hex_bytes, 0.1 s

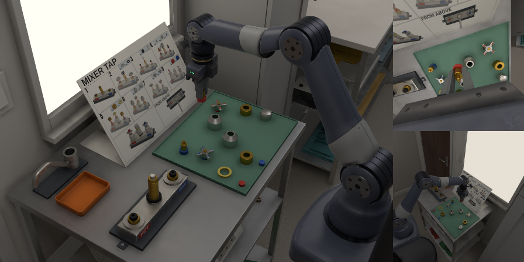R 24 907 1234, 0 100 0, 52 0 85, 19. Base. Camera 1917, 1 65 76, 100 -1 0

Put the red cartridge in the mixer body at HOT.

7D36A77AB800800800FF7800800800
